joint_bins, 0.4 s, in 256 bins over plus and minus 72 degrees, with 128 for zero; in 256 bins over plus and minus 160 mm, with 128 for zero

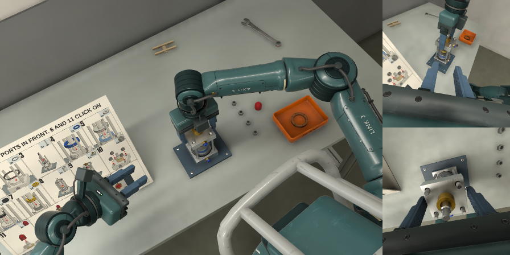R joints 99 13 -93 80 -82 90 66, 491 -10 134, 1 0 -100, 1 -100 0, 78. L joints 89 81 -81 122 -49 44 -43, 418 180 228, 31 -83 -47, -94 -35 -1, 30. Torso joints 336. Base. Camera 43 138 1019, 46 -14 -88, -47 -88 -11

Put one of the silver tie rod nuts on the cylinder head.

130 140 134 137 130 135 70 180 128 128 128 128 128 128 128 70 128 128 128 128
